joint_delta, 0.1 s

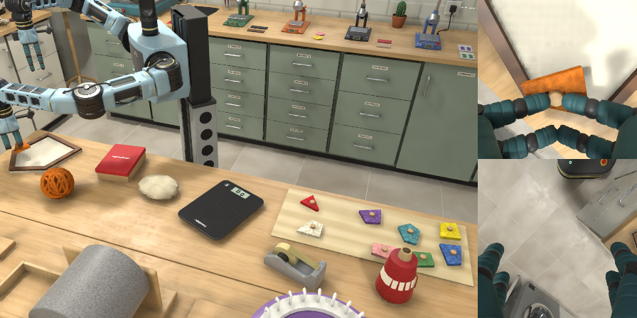R joints 130 46 -110 94 -63 98 135, 470 -221 216, 0 0 -100, 0 100 0, 112, tips 19 -66 131, 19 66 131, -19 66 131, -19 -66 131. L joints 86 14 -78 52 -101 94 134, 613 114 46, 4 1 -100, -13 99 0, 9, tips 19 11 109, 19 -14 108, -19 -6 108, -19 6 108. Torso joints 631. Base. Camera 452 1524 851, -37 -73 -58, -89 45 0

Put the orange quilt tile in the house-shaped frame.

Ri500500500 L492490495485491480496491t500498499i500505497m500501499r500499499 B500500500
